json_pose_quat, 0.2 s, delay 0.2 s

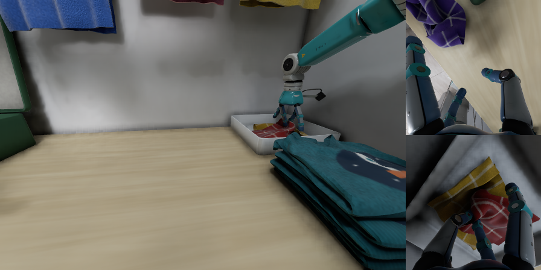R 528 -586 859, -2 -7 -100, 29 95 -7, 0, tips 0 -8 126, 75 0 122, 0 3 127, -84 0 118. L 443 291 971, 1 0 -100, 100 0 1, 44, tips 0 29 123, 96 0 108, 0 -28 123, -96 0 108. Base. Head -25 22. Camera 161 -39 1033, 84 -39 -38, -42 -91 0
{"right": {"position": [0.528, -0.586, 0.859], "rotation": [0.004, -0.148, -0.988, 0.034], "gripper": 0.000, "thumb": [0.000, -0.008, 0.126], "index": [0.075, 0.000, 0.122], "middle": [0.000, 0.003, 0.127], "ring": [-0.084, 0.000, 0.118]}, "left": {"position": [0.443, 0.291, 0.971], "rotation": [0.002, 0.706, 0.708, 0.002], "gripper": 0.044, "thumb": [0.000, 0.029, 0.123], "index": [0.096, 0.000, 0.108], "middle": [0.000, -0.028, 0.123], "ring": [-0.096, 0.000, 0.108]}, "base": [0.000, 0.000, 0.000], "head": [-0.436, 0.385]}

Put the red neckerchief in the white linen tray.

{"right": {"position": [0.521, -0.577, 0.876], "thumb": [0.000, 0.026, 0.098], "index": [0.076, 0.000, 0.122], "middle": [0.000, -0.043, 0.083], "ring": [-0.085, 0.000, 0.118]}, "left": {"index": [0.097, 0.000, 0.108], "middle": [0.000, -0.029, 0.123], "ring": [-0.096, 0.000, 0.109]}, "head": [-0.433, 0.386]}
